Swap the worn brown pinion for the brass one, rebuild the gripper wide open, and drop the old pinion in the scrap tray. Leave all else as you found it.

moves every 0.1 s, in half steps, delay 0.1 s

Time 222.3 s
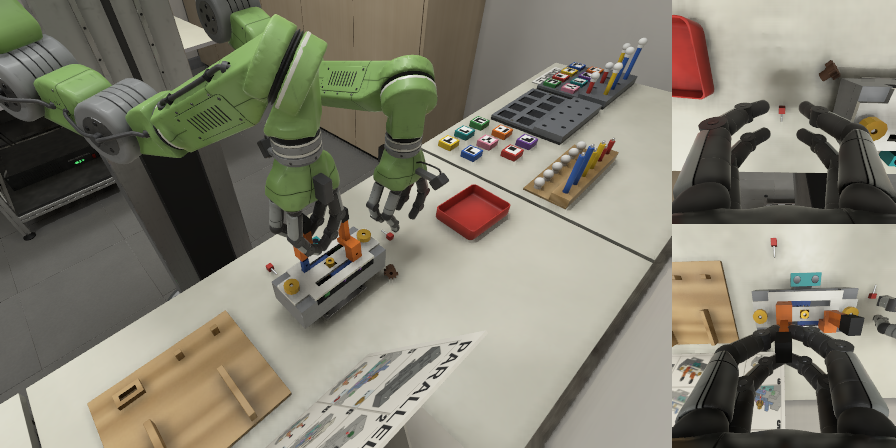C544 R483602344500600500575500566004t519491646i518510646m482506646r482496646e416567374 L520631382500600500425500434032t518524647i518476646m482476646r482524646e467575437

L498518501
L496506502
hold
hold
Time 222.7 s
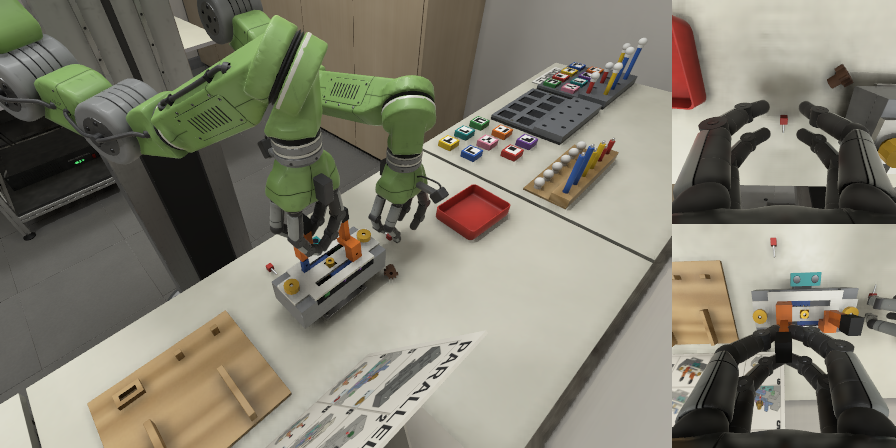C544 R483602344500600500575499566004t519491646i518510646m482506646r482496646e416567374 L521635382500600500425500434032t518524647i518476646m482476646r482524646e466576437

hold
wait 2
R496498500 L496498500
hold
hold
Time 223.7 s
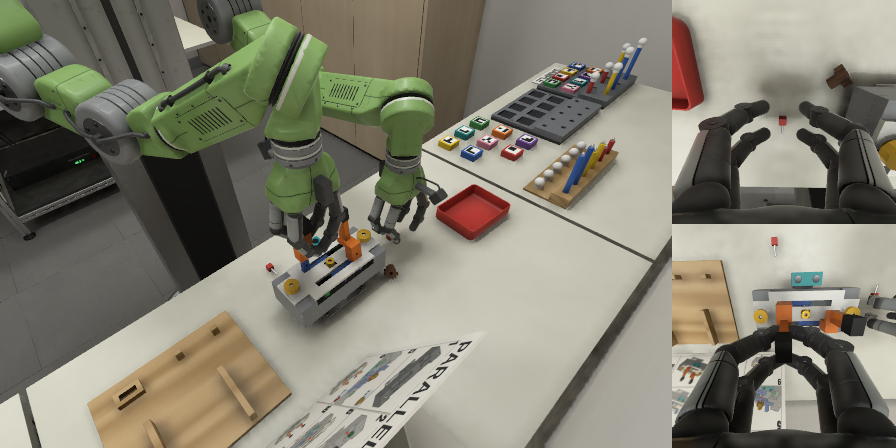C544 R483603344499600500575501566004t519491646i518510646m482506646r482496646e417567374 L521637382500600500425500434032t518524647i518476646m482476646r482524646e466576437

R498514501e500504500 L501532502500500500500
R498510501e496502502 L498530501
L498524501
L496512502
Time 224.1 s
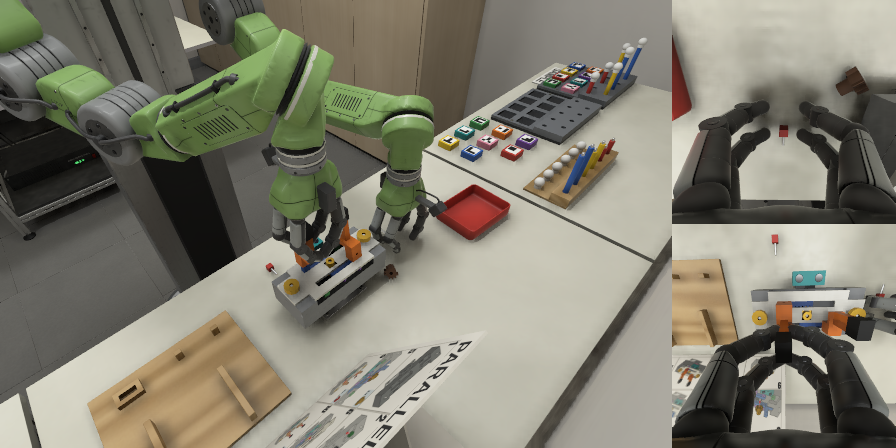C544 R483606344499600499575501566004t519491646i518510646m482506646r482496646e417567374 L521643382500600500425500434032t518524647i518476646m482476646r482524646e467578437

R496498502
hold
hold
R498508501499498498500
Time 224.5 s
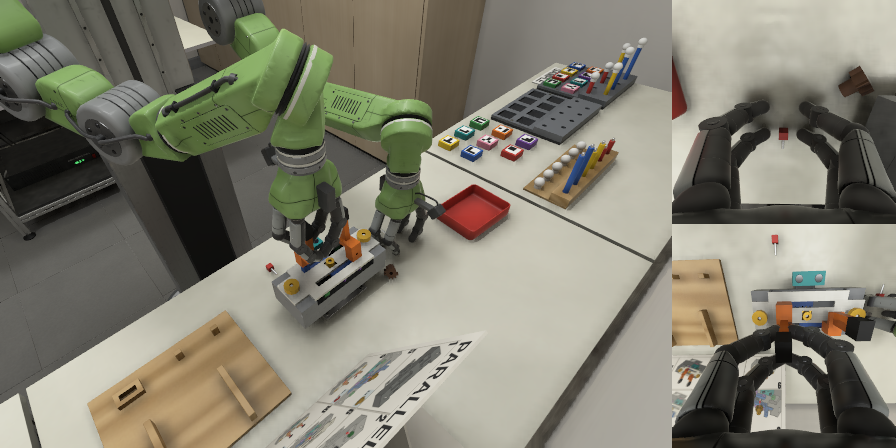C544 R483605344499600499575501566004t519491646i518510646m482506646r482496646e416567374 L521644382500600500425500434032t518524647i518476646m482476646r482524646e466579437

R498516501497498497500
R496522502497500497500e493516505
R496518502e493510503
R496512500499500498500e496506502
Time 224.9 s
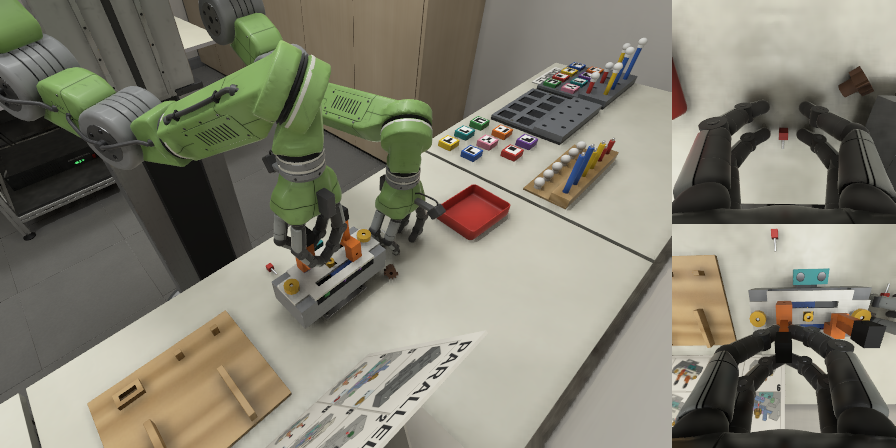C544 R483609344500600498575502566004t519491646i518510646m482506646r482496646e415570375 L521644382500600500425500434032t518524647i518476646m482476646r482524646e466578437

Re499502498
hold
hold
hold
Rt500511495i500483492m500484492r500517491 Lt500495500i500505500m500504500r500495500
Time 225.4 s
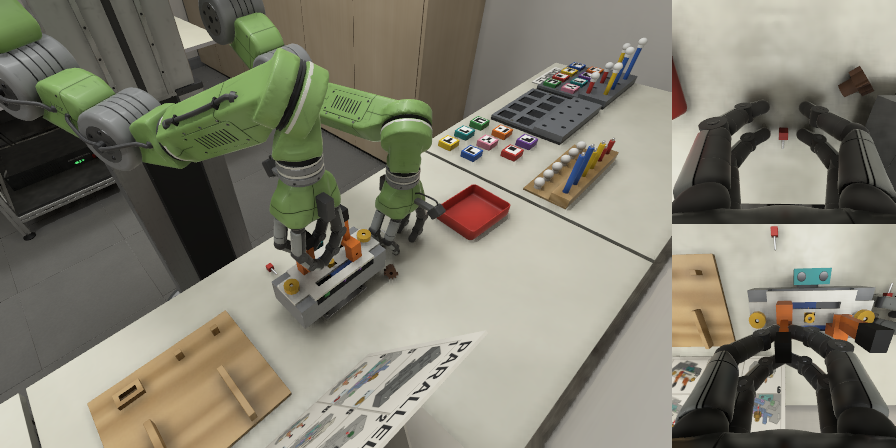C544 R483610344501600497575501567004t519491646i518510646m482506646r482496646e415571375 L521644382500600500425500434032t518524647i518476646m482476646r482524646e466578437

Rt499500500i500499500m500499500r500501500
Rt500499500i500501500m500501500r500499500 Lt500494500i500505500m500504500
Rt500499500i500501500m500501500r500499500 Lt500495500i500505500m500504500r500495500
Rt500499499i500501499m500501499r500499499 Lt500495500i500505500m500504500
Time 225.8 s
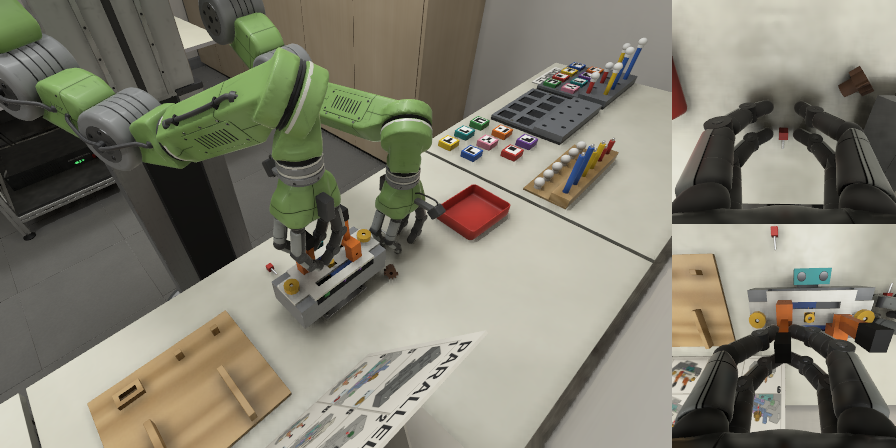C544 R483610344501600497575501567008t518488647i518513646m482508646r482494647e415571375 L521644382500600500425500434019t518517647i518482647m482481646r482519646e466578437

Rt500498499i500502499m500502499r500498499 Lt500495500i500505500m500504500r500495500
Rt500491500i500509500m500510500r500488500 Lt500495500i500505500m500504500r500495500
Rt500487500i500513500m500515500r500483500 Lt500495500i500505500m500504500r500495500
Rt500491501i500510501m500513501 Lt500495500i500505500m500504500r500495500
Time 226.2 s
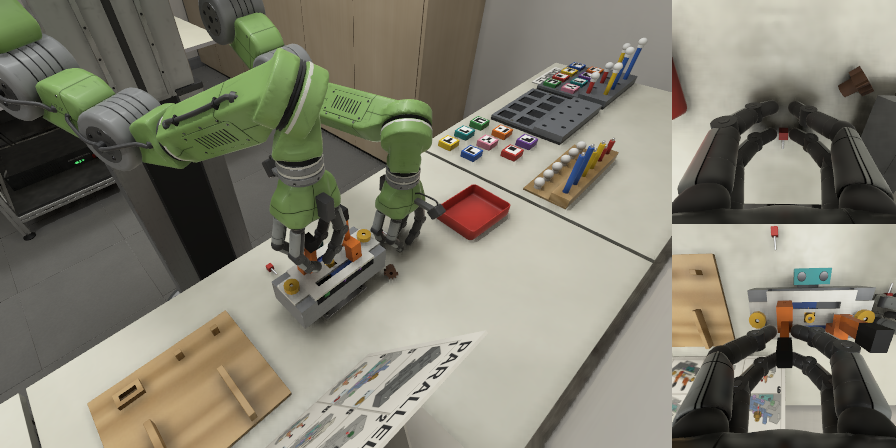C544 R483610344501600497575501567024t518480647i518520646m482516646r482484646e415571375 L521644382500600500425500434006t518510647i518488647m482485646r482513647e466578437

Rt500496500i500504500r500492500 Lt500495500i500505500m500504500r500495500
Lt500495500i500505500m500499500r500500499
L498500501i500505500m500499500r500501500
Lt500497498i500505498m500506498r500493498
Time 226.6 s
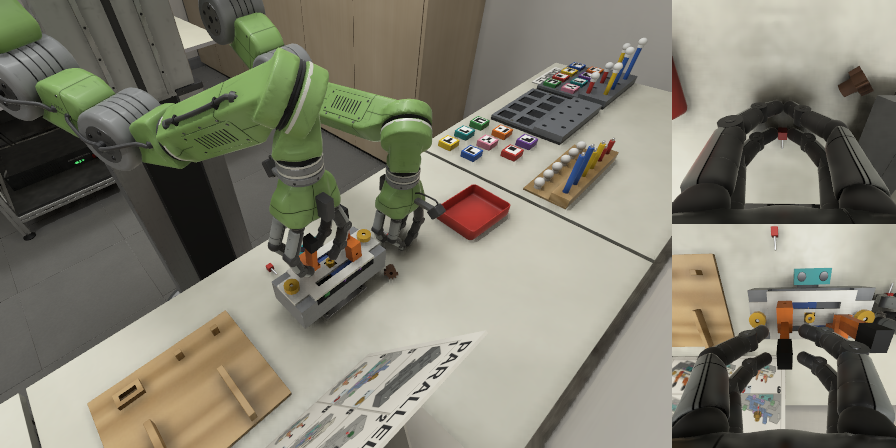C544 R483610344501600497575501567032t518476647i518524646m482524647r482477646e415571375 L521644382500600500425500434000t518505647i518492647m482485647r482512647e466578437

Lt500496497i500506496m500508497r500491497
Lt500490494i500515492m500518493r500482492
Lt500482490i500525485m500528486r500472485
Lt500479488i500529482m500532482r500468481
Lt500480488
R498486501
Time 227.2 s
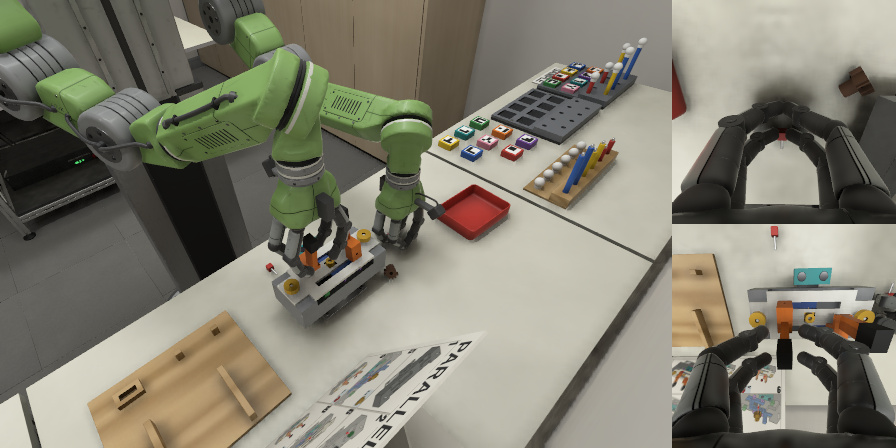C544 R483610344501600497575501567032t518476647i518524646m482524647r482477646e415571375 L521644382500600500425500434000t518503645i518494646m482487646r482509646e466578437

R498468501
R495446504 L497488499t500487492i500521488m500524488r500477487
R487426510 L497470499t500494496i500511494m500515494r500486494
R470440528503500501500 L505448485t500501499i500501499m500505498r500495498
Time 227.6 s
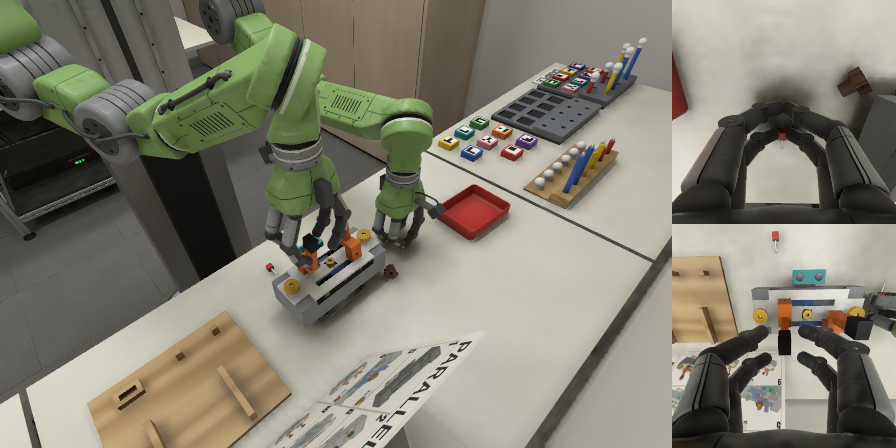C544 R482600344501600497575501567032t518476647i518524646m482524647r482476646e415565375 L521641382500600500425500434000t518504645i518494645m482487646r482509646e466578437

R444484553 L516434461i500500499
R427534565503500503500 L526424437
R424566562 L531422422m500506498
R430582555 L515432411t500499500
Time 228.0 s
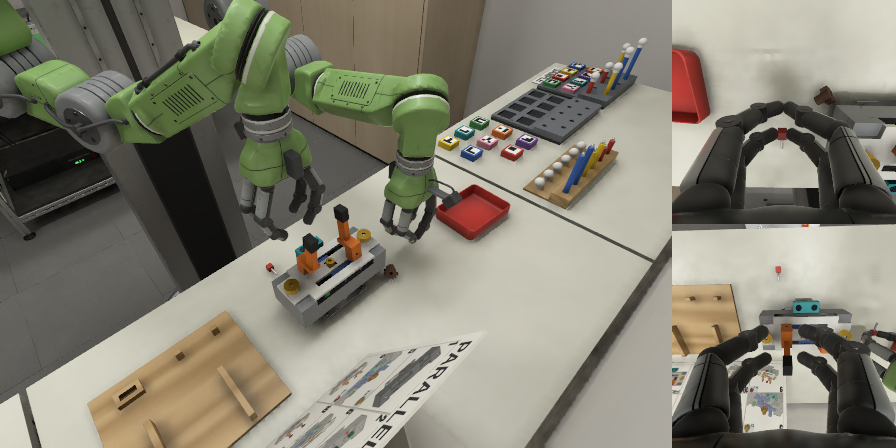C544 R470603356501600499575500567032t518476647i518524646m482524647r482476646e402569382 L526627371500600500425500434000t518506645i518492645m482486647r482510647e473570427

R435590553 L485450407497500499500
R439590551 L451470408i500502500
R443588550 L431486416494500496500t500491496i500513494m500517493r500483492
R455582543 L428494430t500483491i500524487m500528486r500473485
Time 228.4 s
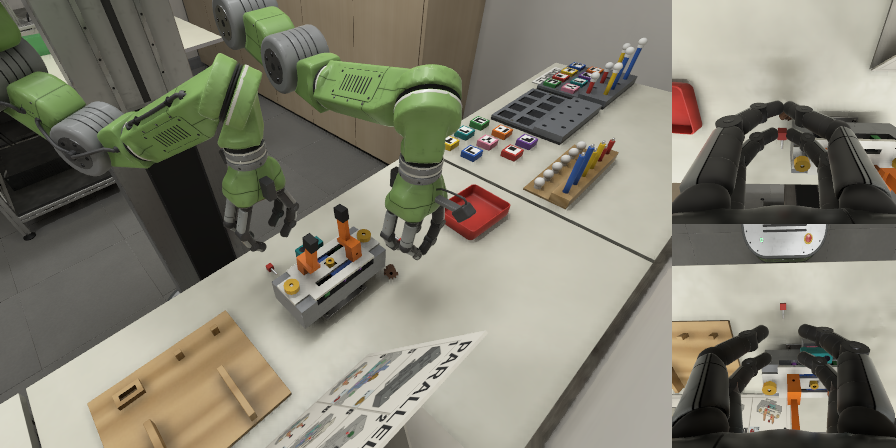C544 R458622366500600499575501567032t518476647i518524646m482524647r482476646e388584389 L519620352501600499425500434000t518505645i518493645m482486646r482510646e474564416

R467572531 L435498447497500497500t500483490i500524486m500529485r500472484
R482554518502500499500 L452498468t500491495i500514493m500520491r500481491
R493536509 L469500493497500499500t500498498i500504498m500509496r500491496
R499520503 L483500507t500502500i500499500m500505498r500495498
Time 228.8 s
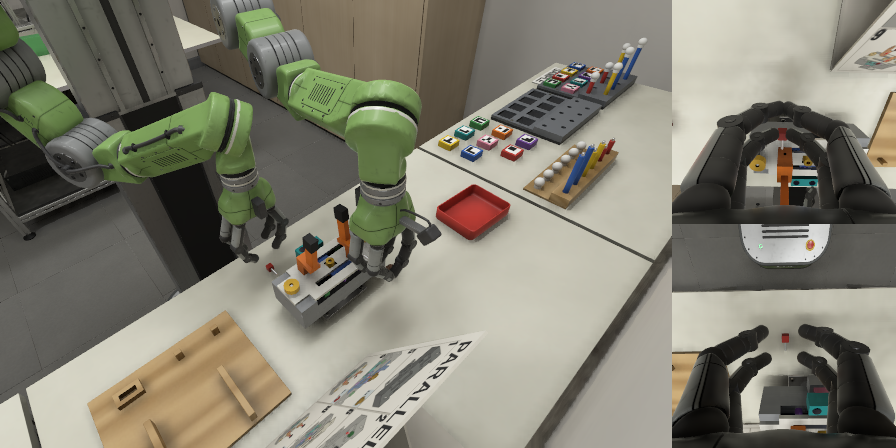C544 R453634370500600500575500567032t518476647i518524646m482524647r482476646e382591391 L508620344503600497425500434000t518505645i518494645m482487646r482510646e469565414

hold
L498498505m500506498
Lt500496498i500505498m500511496r500489496
R498500501 Lt500488494i500517491m500523490r500478489
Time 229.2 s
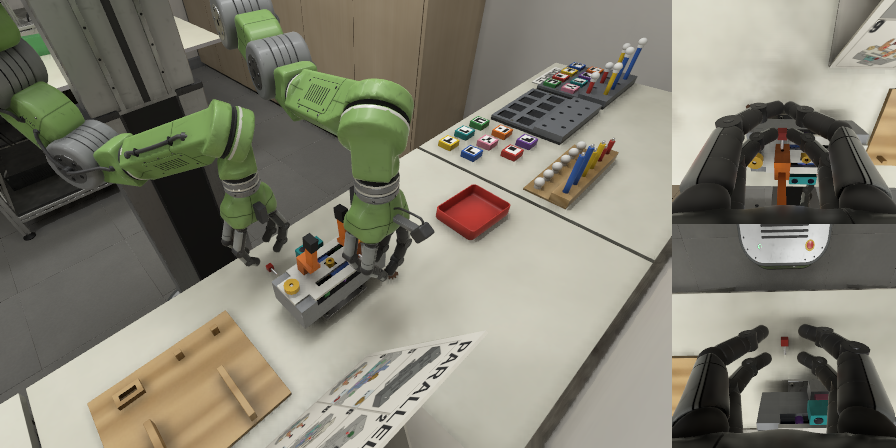C544 R453635371500600500575500567032t518476647i518524646m482524647r482476646e381591391 L507620345503600497425500434000t518506644i518493645m482487646r482510646e469566415

Lt500481489i500527483m500533482r500468481
R499504503500502500500 L498498501t500489494i500517491m500523489r500477488
R498512505500504500500 L496498502t500496498i500506497m500513495r500486494
R496524506500504500500 L493498503t500503500i500498501m500504498r500495498
R495532504500504500500 L490498508t500503500i500498501m500505498
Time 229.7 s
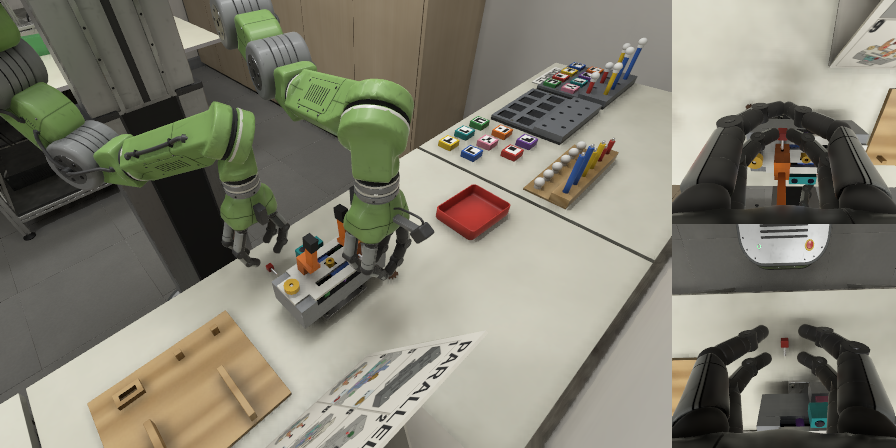C544 R453637371500600500576500565032t518476647i518524646m482524647r482476646e381592391 L507620345503600497425500434000t518505644i518494644m482487647r482510646e468566415

R497534503500504500500 L492498508i500498501
R499530503 Lt500496499i500505498m500511496r500489496
R499518503 Lt500487495i500517491m500523490r500478489
R498508501 L499500503t500480490i500527483m500533482r500468481
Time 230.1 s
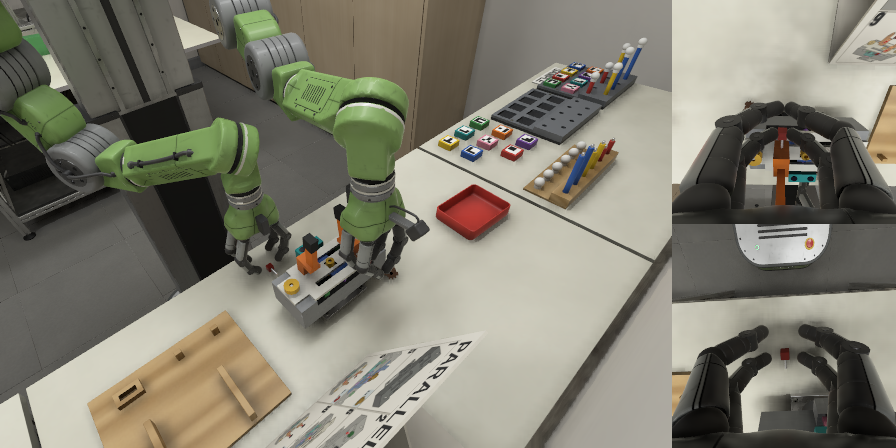C544 R453643371500600500577500564032t518476647i518524646m482524647r482476646e380593392 L506620346503600497425500434000t518506644i518493645m482487647r482510646e468566416

Lt500488494i500518490m500524488r500476487
Lt500496498i500508497m500514494r500485494
Lt500503501i500498501m500505498r500495498
L495498504
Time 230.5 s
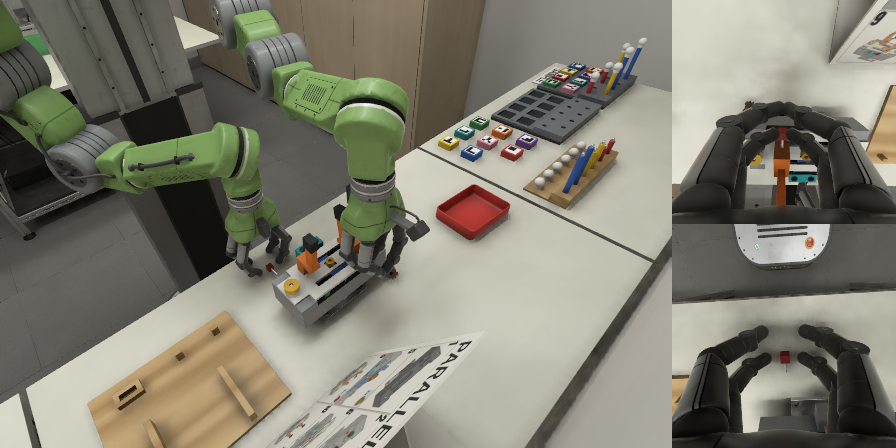C544 R453644371500600500577500564032t518476647i518524646m482524647r482476646e380593392 L506620346503600497425500434000t518506644i518493645m482487646r482510647e468566416

L492498508
L489500511t500497498i500505498m500511496r500489495
L488500514t500488494i500517491m500522490r500477489
L488498514t500481489i500526483m500532482r500468481
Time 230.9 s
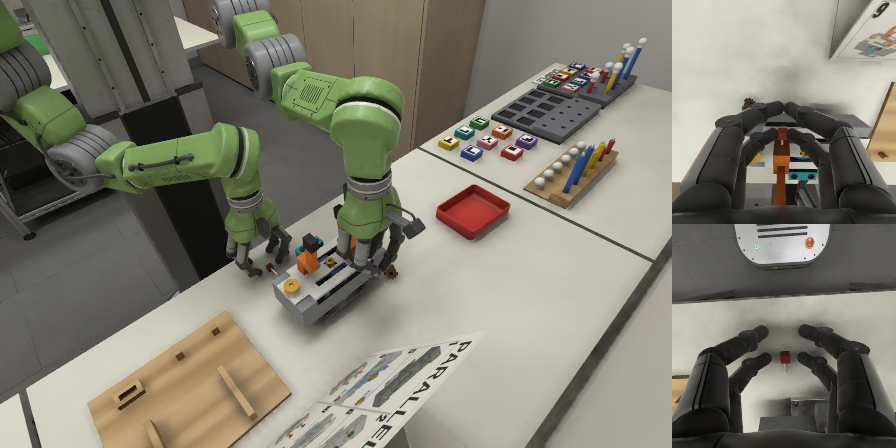C544 R453644371500600500577500564032t518476647i518524646m482524647r482476646e380593392 L505620348503600496425500434000t518505644i518494644m482487646r482510646e466567418

L488500514t500488494i500517490m500524488r500476487
L491500510t500496498i500507497m500515494r500486494
Lt500503501i500497501m500505498r500495498
Li500497501
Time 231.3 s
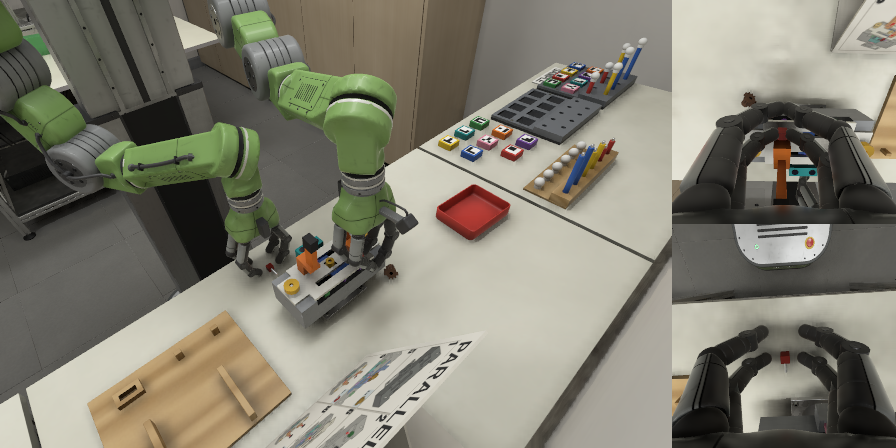C544 R453644371500600500577500564032t518476647i518524646m482524647r482476646e380593392 L503620350503600496425500434000t518506644i518493644m482487647r482510646e465568419

L499502498i500498501
Lt500497499i500505498m500511496r500489496
L501502497501500502500t500488494i500518491m500523489r500478489
L502502499t500481489i500527483m500533481r500468480
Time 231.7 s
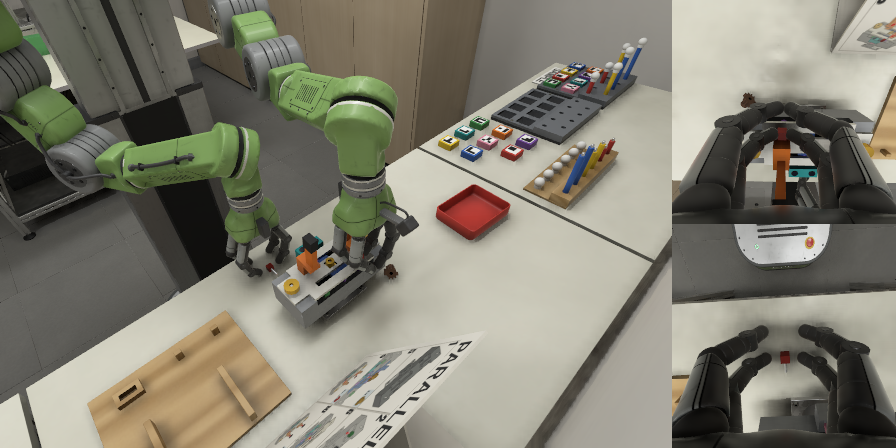C544 R453644371500600500577500564032t518476647i518524646m482524647r482476646e380593392 L503621349502600497425500434000t518505644i518494644m482487646r482509646e466568419

Lt500485492i500521488m500529485r500472484
Lt500492496i500511494m500519491r500481491
Lt501500500i500501500m500509497r500491497
Lt500503501i500497502m500505499r500495499
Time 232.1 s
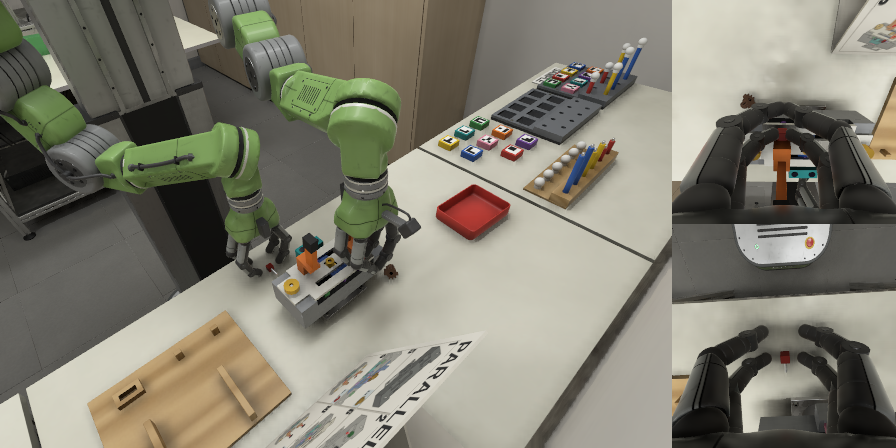C544 R453644371500600500577500564032t518476647i518524646m482524647r482476646e380593392 L504621349502600497425499434000t518505644i518494644m482487646r482510646e466568418

Lr500495498
Lm500506498
Lt500493497i500510495m500516493r500484493
Lt500484492i500522487m500527486r500473485
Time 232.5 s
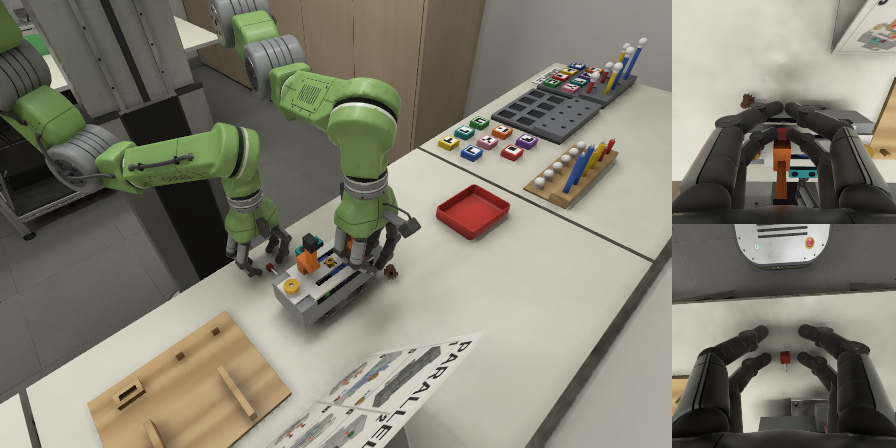C544 R453644371500600500577500564032t518476647i518524646m482524647r482476646e380593392 L504621349502600497425499434000t518506644i518493645m482487647r482510647e466568418

Lt500482490i500524485m500531483r500470482
Lt500490495i500514493m500522490r500479489
Lt500498499i500504498m500512495r500489495
Lt500503501i500498501m500505498r500495498
